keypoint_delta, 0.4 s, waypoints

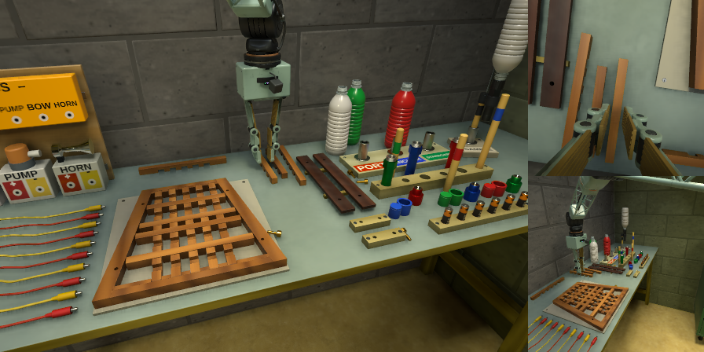R -6 381 791, 0 100 0, -96 0 -29, 24. Base. Camera 429, -1 50 87, 100 2 0

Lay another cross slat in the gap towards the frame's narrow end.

R499511500500499500500499499 B500500500
